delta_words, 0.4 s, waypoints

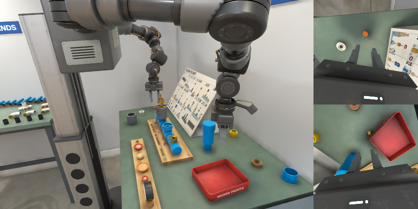R 222 380 551, 0 100 0, -26 0 -97, 29. L -37 411 1077, 0 100 0, 100 0 -9, 35. Base. Camera 491, -2 38 92, 100 6 0

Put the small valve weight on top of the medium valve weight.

R right 39 down 50 near 20 ccw 7 open 8 L left 6 down 35 away 32 tipaway 0 B500500500
